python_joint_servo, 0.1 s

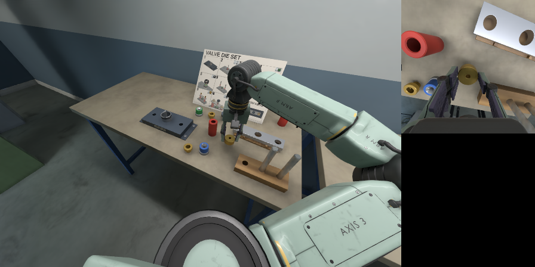R joints 68 104 -73 118 -70 98 -122, 624 -43 71, 0 -1 -100, -7 -100 0, 42. Torso joints 619. Base. Head 10 46. Camera 236 14 470, 69 12 -72, 17 -99 0
arm.servo_j([1.185, 1.809, -1.266, 2.067, -1.220, 1.718, -2.130])
arm.gripper.move(0.042)
torso.move(0.619)
base.move(0.000, 0.000, 0.000)
head.move(0.171, 0.800)

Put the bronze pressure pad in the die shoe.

arm.servo_j([1.057, 1.867, -1.255, 2.038, -1.166, 1.707, -1.977])
arm.gripper.move(0.033)
